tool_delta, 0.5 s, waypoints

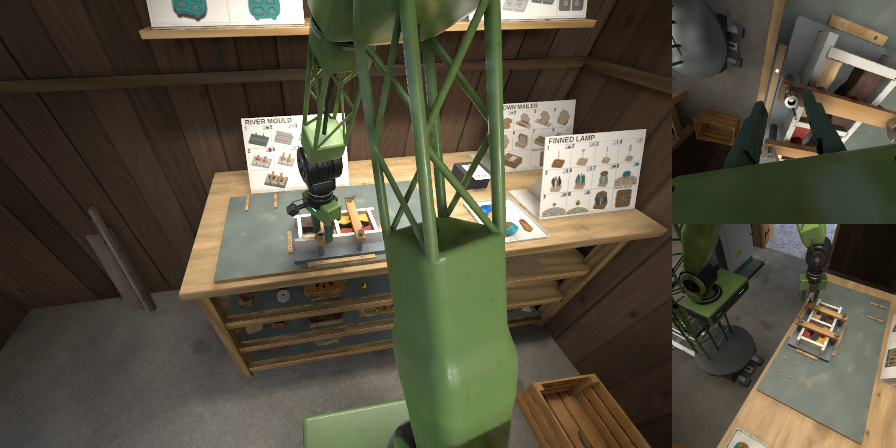R -38 569 577, 0 100 0, -64 0 76, 46. Base. Camera 1533, 0 67 74, 100 0 0

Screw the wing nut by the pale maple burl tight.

R478480498500500500500 B500500500
